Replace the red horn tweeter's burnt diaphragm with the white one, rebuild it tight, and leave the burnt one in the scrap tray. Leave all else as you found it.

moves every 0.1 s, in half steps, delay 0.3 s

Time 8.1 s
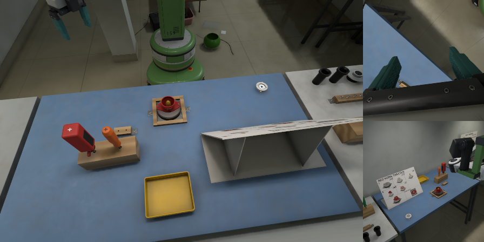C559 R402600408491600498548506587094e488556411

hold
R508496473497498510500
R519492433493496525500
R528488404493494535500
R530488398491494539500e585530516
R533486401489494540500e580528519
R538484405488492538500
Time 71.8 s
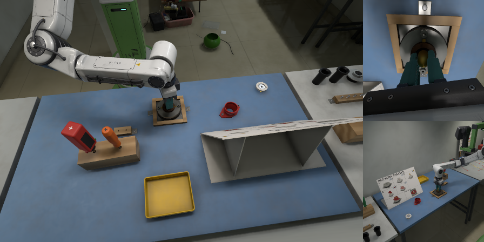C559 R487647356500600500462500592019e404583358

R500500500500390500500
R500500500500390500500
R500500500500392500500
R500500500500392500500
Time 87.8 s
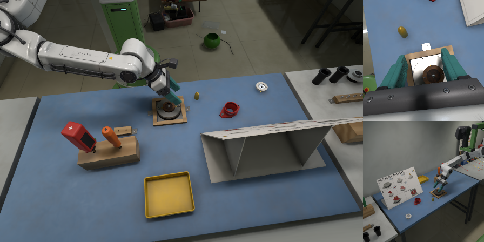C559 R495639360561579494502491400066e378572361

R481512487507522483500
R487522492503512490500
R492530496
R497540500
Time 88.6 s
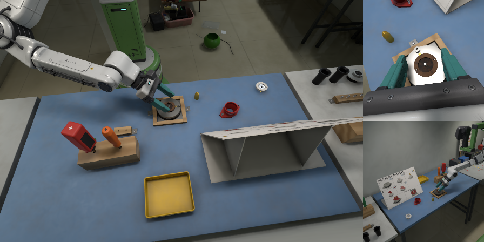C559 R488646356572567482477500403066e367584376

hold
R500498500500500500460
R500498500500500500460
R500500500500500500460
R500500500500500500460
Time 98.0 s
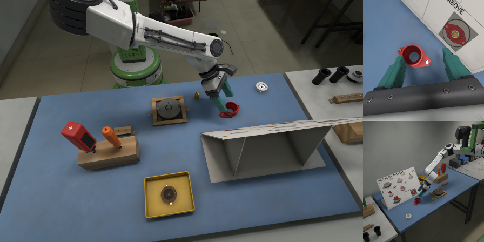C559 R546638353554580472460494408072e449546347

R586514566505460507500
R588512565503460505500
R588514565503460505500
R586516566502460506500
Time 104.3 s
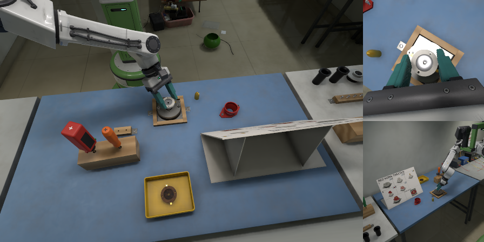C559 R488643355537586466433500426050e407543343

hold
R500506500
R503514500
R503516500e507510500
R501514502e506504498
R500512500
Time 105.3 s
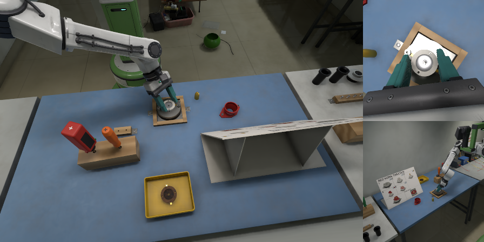C559 R488648355537586466433500425050e408546343

hold
hold
R500502500501500502511
hold
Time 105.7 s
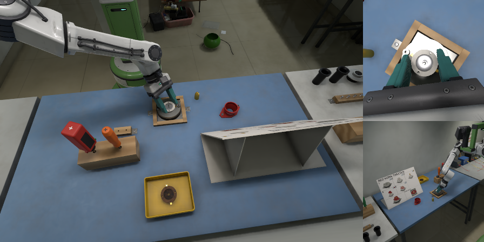C559 R488649355538586466433500425050e408547343

hold
hold
hold
hold
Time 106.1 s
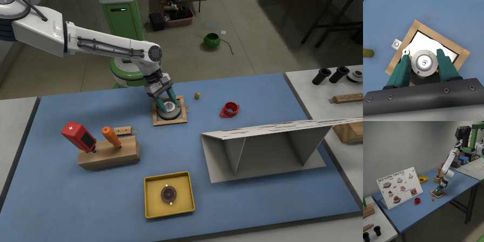C559 R488650355537587467433500425059e409547343

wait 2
R501472502500500500481
R502448503500498500500
R510450507500488507500e520442491
R519470513501476512500e549436490
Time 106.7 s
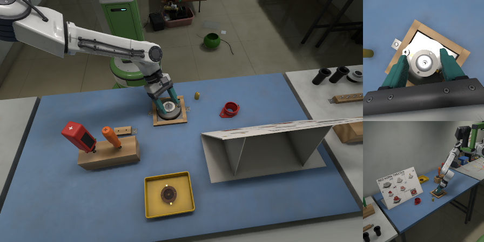C559 R489648355537587467433500425061e408546343

R528488519503468515500
R532498521504466517500
R533504523503466518500
R532504521503466518500
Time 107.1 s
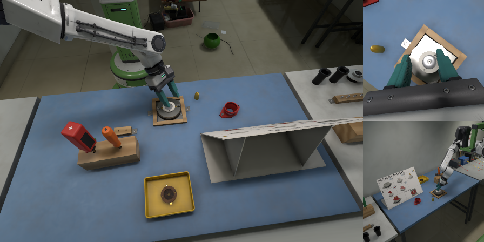C559 R491641357536589472443497418044e413537342

R529504521504466517500e565476508
R529504521503468515500e546494506
R529504521502468516500e532508504
R531504522503466518500e532518504
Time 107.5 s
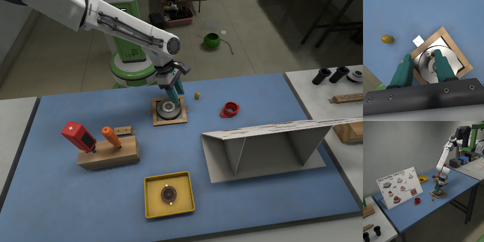C559 R499642362529594483468493405042e431527342

R531506522504466517500e528522505
R529504521504466517500e527526503
R529504521504466517500e533522506
R528500519503466515500
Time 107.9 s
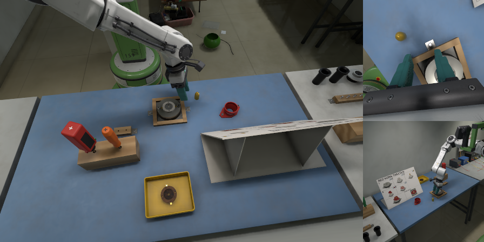C559 R505643366521597491493492401042e438530343

R527504520502466516500
R528504519502466516500
R529504521504466517500
R527502518503468515500
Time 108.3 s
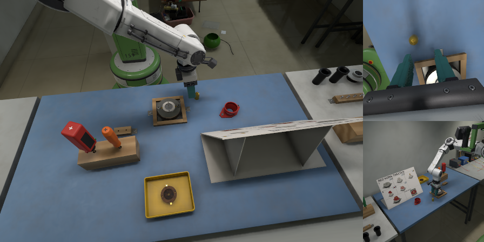C559 R511643370510599497518495402042e447533346

R515502511501480509500
R505500504
hold
hold
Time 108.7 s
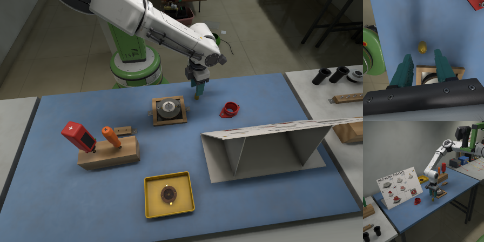C559 R516644374500600500539500408042e455536348

R501516502
R503534500
R502540503
R501536502
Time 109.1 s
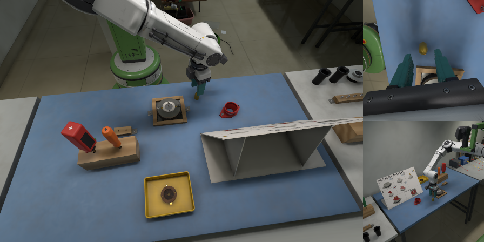C559 R517645374500600500539500408042e455537349

R500532500
R500528500
R500516500
hold
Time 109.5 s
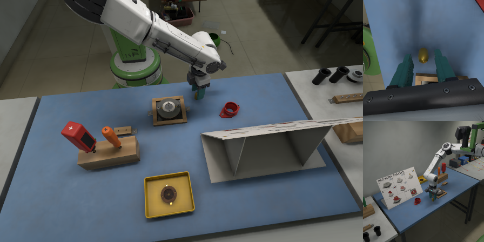C559 R517653374500600500539500408042e457543350

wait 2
R500500500500498500460
R500500500500498500460
R500500500500500500460
hold
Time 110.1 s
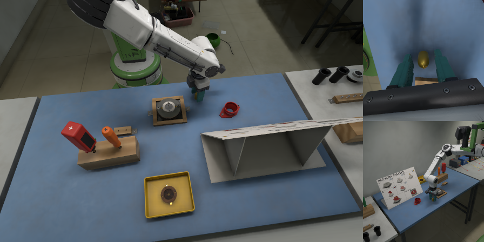C559 R517655374500600500539500408042e457545350

R500498500500500500463
hold
hold
hold
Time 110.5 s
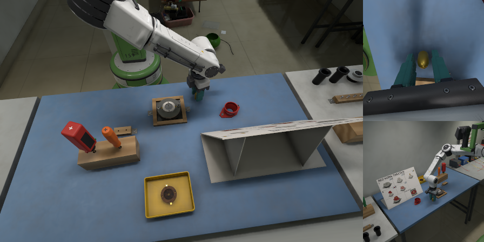C559 R517656374500600500539500408024e457545350

R500494500
R498482501500498500500
R498462501500488500500
R500442500500474500500
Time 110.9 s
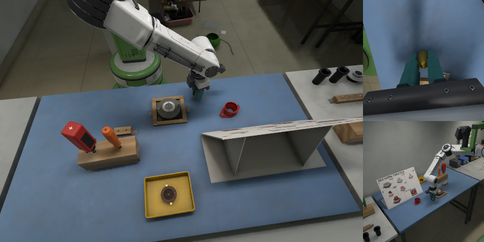C559 R517655374500600500540500408020e457545350

R496436498498466501500
R489442495500462503500
R479456488501462502500
R466472480500462500500
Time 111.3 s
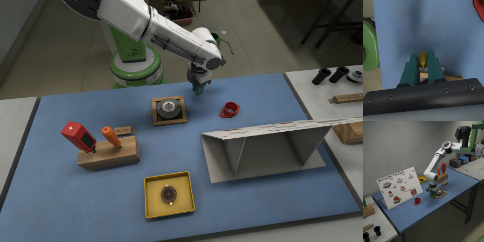C559 R517645374501600500554499416020e455537349

R454484474500462500500
R448494471500462500500
R445498468500462500500
R444500469501464502500
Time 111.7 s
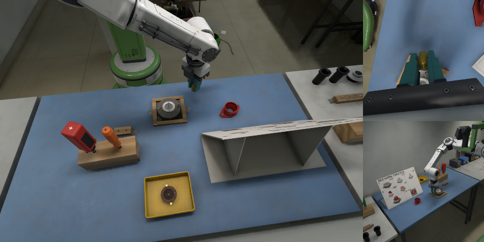C559 R511638371500600500573499431020e450532347

R444500469501464502500
R444500469500462500500
R446500469500462500500
R448502471500462500500
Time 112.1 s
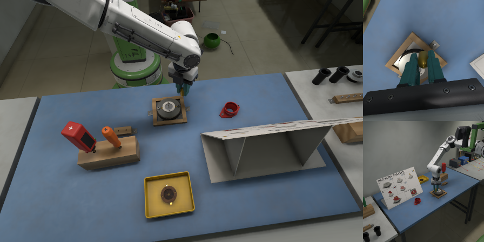C559 R498638364500600500590500457020e436529343

R457512474500464500500
R474526484500464500500
R489528495500472500500
R496516498
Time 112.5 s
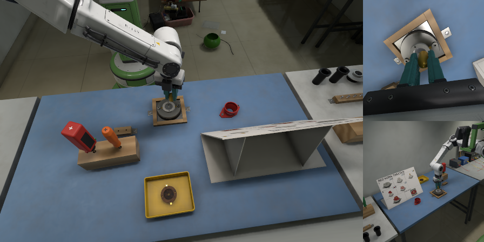C559 R488639357500600500599500483020e426528342

hold
hold
hold
R501502502
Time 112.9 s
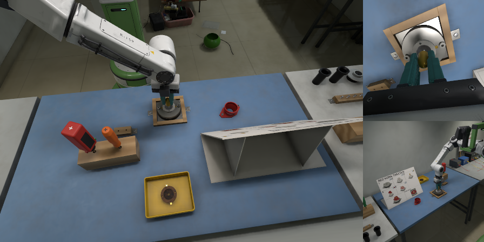C559 R486643356500600500600500495020e425531342

R502504503e497514500
R501504502e492518499
R500504500e487518499
R500506500e493516500
R501506502
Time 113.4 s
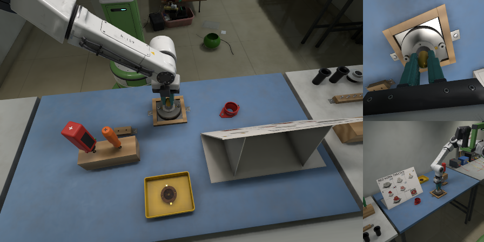C559 R487644357500600500600500495020e424533342

R500504500
hold
hold
hold
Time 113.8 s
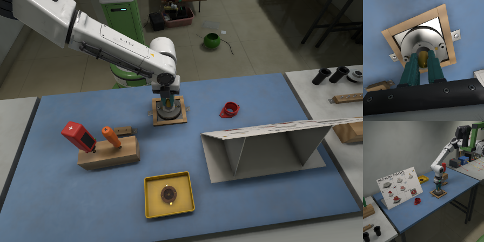C559 R487645357500600500600500495020e423535342

R500508500
R500514500
R498512501
hold
hold
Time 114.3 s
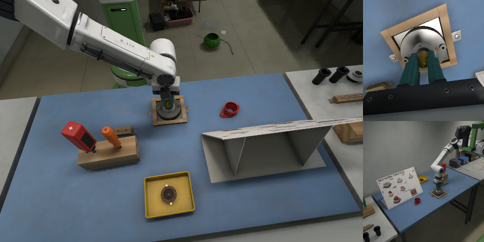C559 R487647357500600500600500495020e424536342

R501502502500542500500
R501502502500586500500
R501502502500606500500
R498502501500608500500
R498502501500608500500
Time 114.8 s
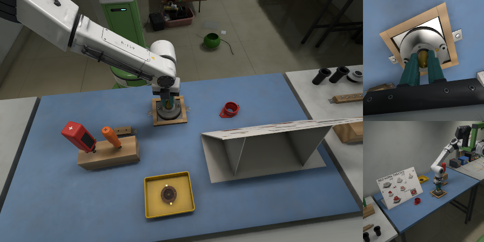C559 R487647357500600500597500475020e423537342

R500502503500608500500
R500502503500610500500
R500502503500610500500
R500502503500608500500
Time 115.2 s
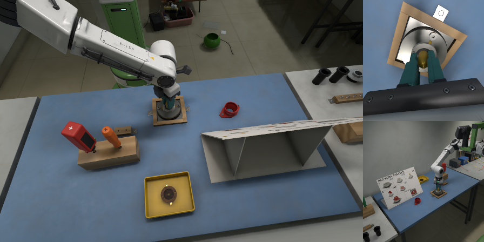C559 R487647356500600500552500415020e422539342

R500502503500608500500
R500502503500610500500
R500502503500610500500e493510500
R500502503500608500500
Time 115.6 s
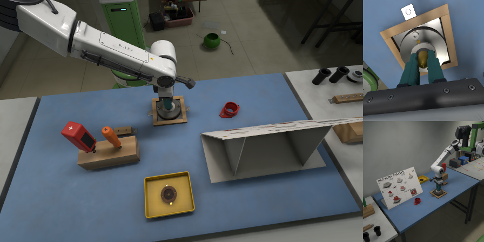C559 R487647356500600500477500403020e420542342

R500502503500608500500
R500502503500610500500
R501502504500610500500
R501502504500608500500
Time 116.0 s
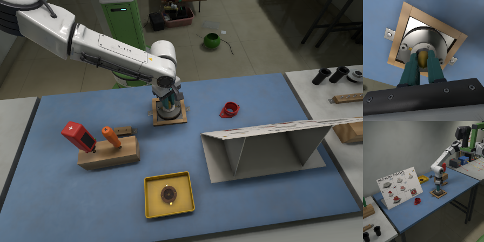C559 R487647356500600500420500440020e418544342

R501502504500608500500
R501500504502608499500
R501500504502608499500
R501500504502608499500
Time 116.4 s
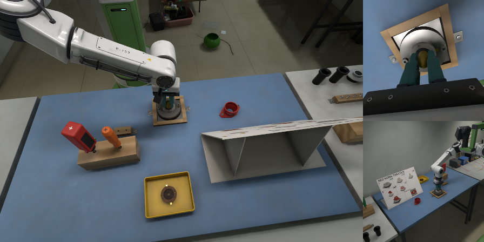C559 R487647356500600499403500523020e415549343

R501500504502602499500
R502500503500566500500
R502500503500526500500
hold
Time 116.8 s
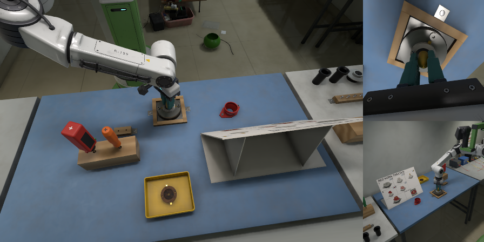C559 R486647356500600500447500585020e413553344

hold
R502500503502500499510
R502500503502500499508
hold
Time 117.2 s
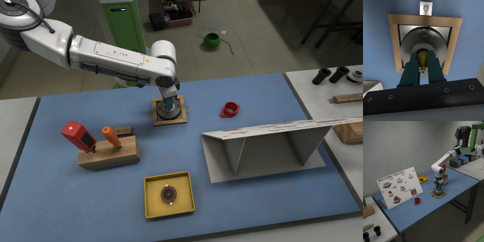C559 R486647356500600500465500594020e413554344

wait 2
R500500500
R500500500500494500500
R500500500500456500500
R500498500500412500500
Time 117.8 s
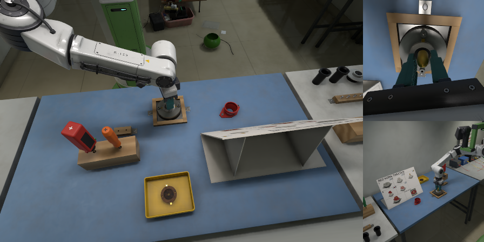C559 R487647357500600500464500593028e413554344

R498498501500390500500
R498498501500388500500
R500500500500388500500
R502500499500386500500
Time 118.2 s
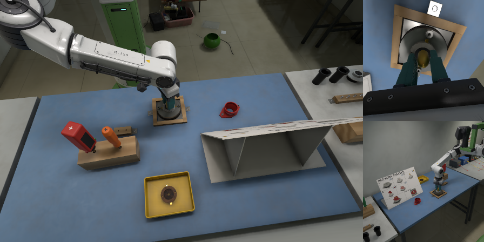C559 R487647357500600500430500571028e414551343

R500500500500386500500
R500498500500388500500
R498498501502388499500
R498500501502386499500
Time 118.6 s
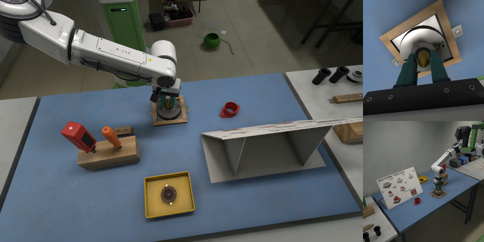C559 R487647357500600500400500497028e417547343

R500500500500386500500
R500500500500386500500
R500498500500388500500
R500498500500388500500
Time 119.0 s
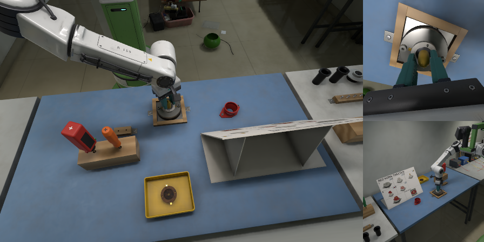C559 R486647357500600500435500424028e419543342

R501500502500386500500
R500500500500386500500
R500498500500388500500
R500498500500388500500
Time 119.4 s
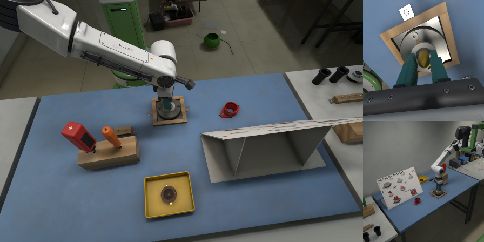C559 R487647357500600500511500401028e421540342

R500500500500386500500
R500500500500386500500
R500500500500388500500
R500500500501388502500
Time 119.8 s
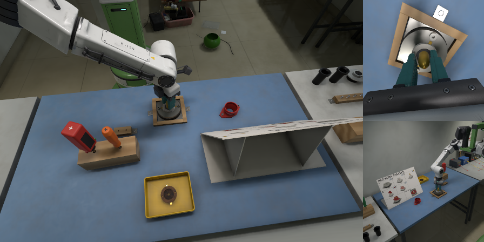C559 R487647357500600500580500440028e423538342

R498498501501386502500
R500498500500386500500
R500500500500386500500
R500500500500388500500
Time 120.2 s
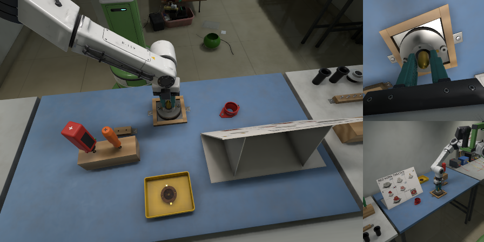C559 R487647357500600500598500518028e425536342

R500500500500388500500
R498498501500394500500
R500498500500432500500
R500498500500474500500
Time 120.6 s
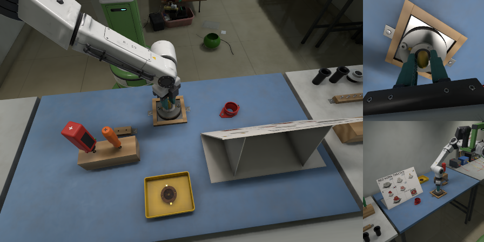C559 R487647357500600500553500585028e425535342

R500500500
hold
R501500502500500500472
hold
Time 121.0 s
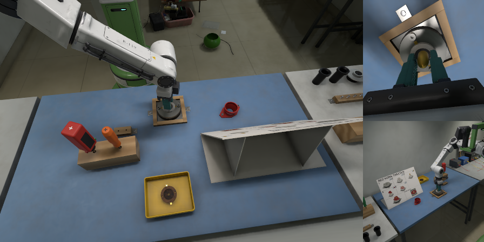C559 R487647357500600500515500599028e426534342

hold
hold
hold
hold
R500498503500508500500
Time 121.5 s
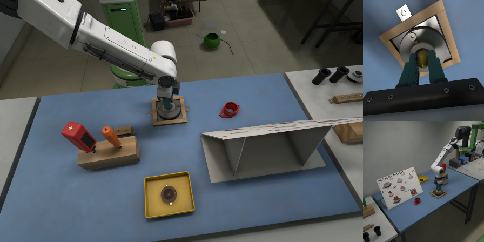C559 R487647356500600500515500599020e426535342

R500500503500546500500
R500500503500588500500
R500500503500610500500
R500500503500614500500
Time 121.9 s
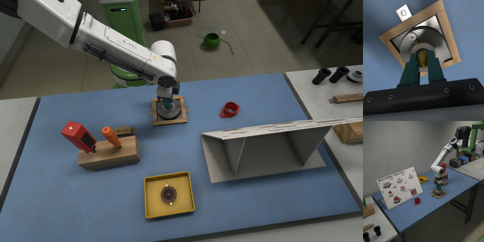C559 R487647356500600500521500598020e426535342

R500500503500614500500
R500500503500614500500e497500500
R500500503500614500500
R500500503500616500500
